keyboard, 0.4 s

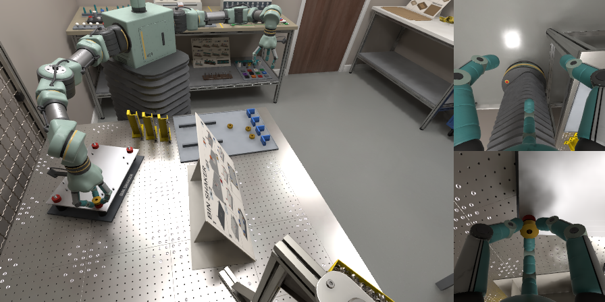R -370 678 466, 0 100 0, 55 -1 83, 22, tips 0 -19 146, 17 9 146, -16 9 146. L 245 588 1341, 1 100 0, 66 0 -75, 94, tips 0 55 146, 47 -27 147, -47 -27 147. Base. Camera 767, 4 69 72, 100 -6 0

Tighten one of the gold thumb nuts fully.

R> e47 j1 x15 L> x1
